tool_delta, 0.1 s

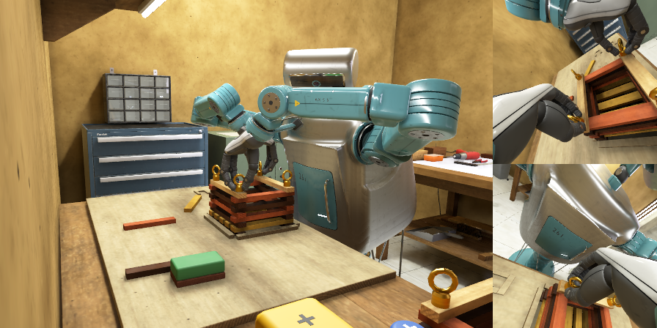R 40 197 1016, 0 100 0, 99 0 14, 11, tips 14 35 124, 21 61 125, 4 61 124. L -10 199 831, 0 100 0, 81 0 -59, 10, tips 16 -37 123, 21 -62 125, 4 -61 125. Base. Camera 338, 0 18 98, 100 -1 0

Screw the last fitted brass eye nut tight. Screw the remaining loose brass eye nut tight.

R500500500500500543489t503509497i499491497m500497499 L498502500500500543490t499493497i499508498m501504498 B500500500
